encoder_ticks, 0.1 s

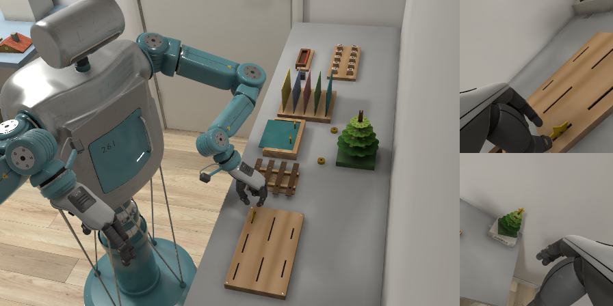R joints 104 63 -57 106 78 -98 38, 496 -334 391, 0 0 -100, 100 0 0, 96, tips 15 -12 123, 21 106 124, 4 106 125. L joints 74 33 -86 115 31 -97 99, 489 135 71, 0 1 -100, -94 -35 0, 9, tips 15 -30 125, 15 -63 126, 6 -44 74. Torso joints 287. Base. Camera 1097 -653 1133, -49 57 -66, 80 59 -8
3232,2768,1402,3259,2941,929,2485,96,15,-12,123,21,106,124,4,106,125,2886,2428,1072,3355,2402,944,3173,9,15,-30,125,15,-63,126,6,-44,74,287,0,0,2048

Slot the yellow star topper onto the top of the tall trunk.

3232,2768,1402,3259,2941,929,2485,96,15,-12,123,21,106,124,4,106,125,2872,2423,1045,3333,2378,973,3187,9,15,-30,125,15,-64,126,6,-44,74,287,0,0,2048
